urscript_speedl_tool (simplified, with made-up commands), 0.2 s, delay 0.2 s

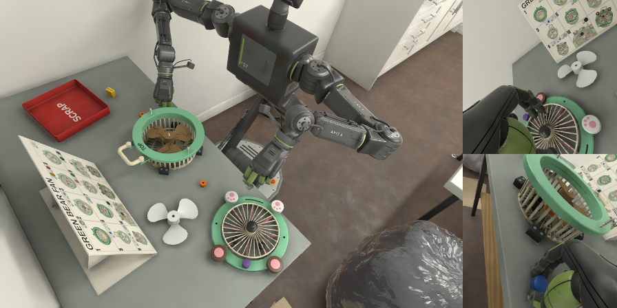R -158 947 948, 0 100 2, -1 2 -100, 19, tips 16 29 124, 24 61 125, 5 66 126, -10 43 56, -22 42 51. L 168 763 503, 0 100 0, 69 0 73, 54, tips 15 -12 124, 24 -81 125, 6 -81 125, -10 -40 66, -21 -39 60. Base. Camera 962, 9 79 60, 99 -12 0

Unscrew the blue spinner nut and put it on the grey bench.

right: speedl(in_tool([0.002, -0.002, -0.008, 0.00, 0.00, 0.00]), a=5)
right: rq_move(141)
right: set_thumb([-0.006, -0.033, 0.000])
right: set_index([0.000, 0.035, 0.000])
right: set_middle([0.000, 0.020, 0.000])
right: set_ring([0.002, -0.007, 0.022])
right: set_little([0.000, -0.006, 0.011])
left: speedl(in_tool([0.000, 0.000, 0.000, 0.00, 0.00, 0.00]), a=5)
left: rq_move(112)
left: set_thumb([0.000, 0.000, 0.000])
left: set_index([0.000, 0.000, 0.000])
left: set_middle([0.000, 0.000, 0.000])
left: set_ring([0.000, 0.000, 0.000])
left: set_little([0.000, 0.000, 0.000])
set_base([0.000, 0.000, 0.00])
